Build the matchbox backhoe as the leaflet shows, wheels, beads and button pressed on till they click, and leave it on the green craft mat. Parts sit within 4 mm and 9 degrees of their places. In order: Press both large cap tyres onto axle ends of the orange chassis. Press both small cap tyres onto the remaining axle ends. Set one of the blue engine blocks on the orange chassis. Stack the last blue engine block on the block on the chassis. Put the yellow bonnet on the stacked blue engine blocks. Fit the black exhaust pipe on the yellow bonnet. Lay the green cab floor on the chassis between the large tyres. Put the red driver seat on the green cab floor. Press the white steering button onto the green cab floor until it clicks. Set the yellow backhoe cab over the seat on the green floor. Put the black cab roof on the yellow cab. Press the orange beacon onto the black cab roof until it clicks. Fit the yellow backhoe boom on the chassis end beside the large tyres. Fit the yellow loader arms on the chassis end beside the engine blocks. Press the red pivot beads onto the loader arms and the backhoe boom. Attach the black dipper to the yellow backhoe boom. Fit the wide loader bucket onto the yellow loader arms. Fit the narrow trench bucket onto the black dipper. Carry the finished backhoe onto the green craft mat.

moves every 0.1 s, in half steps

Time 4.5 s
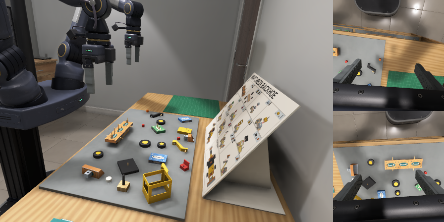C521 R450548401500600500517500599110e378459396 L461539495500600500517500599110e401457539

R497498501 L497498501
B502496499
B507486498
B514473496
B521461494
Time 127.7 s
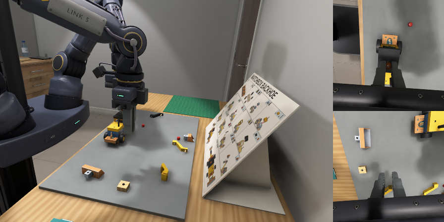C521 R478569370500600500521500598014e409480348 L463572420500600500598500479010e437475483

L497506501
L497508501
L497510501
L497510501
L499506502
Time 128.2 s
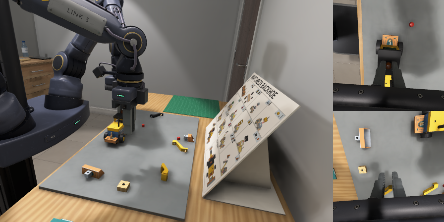C521 R478569370500600500521500598014e409480348 L463575420500600499598500479010e437476482

hold
hold
L498500499
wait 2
L497500501
L497504501
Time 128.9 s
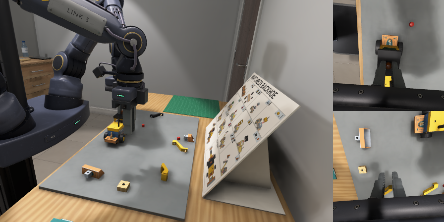C521 R478569370500600500521500598014e409480348 L463576420500600499598500479010e438476482

L497508501
R499500502 L497512501
L497512501
L497514501
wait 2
L497512501
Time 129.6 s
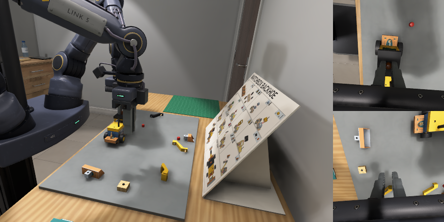C521 R478569370500600500521500598014e409480348 L463576420501600499598499479010e438476482

L497508501
L497502501
L497496501
L497492501
L497492501
L497494501
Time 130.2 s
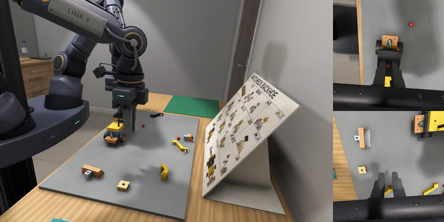C521 R478569370500600500521500598014e409480348 L463575420500600499598500479010e437476482

hold
hold
hold
L498502499
L498504499
L499504502
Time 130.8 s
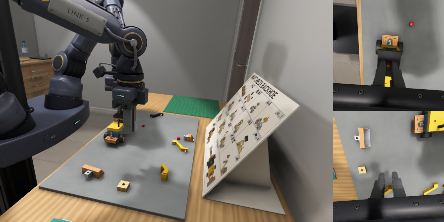C521 R478569370500600500521500598014e409480348 L463575420500600499598500479010e438476482

L499504502500500500511
hold
L497500501
hold
R499498502500500500509 L497496501
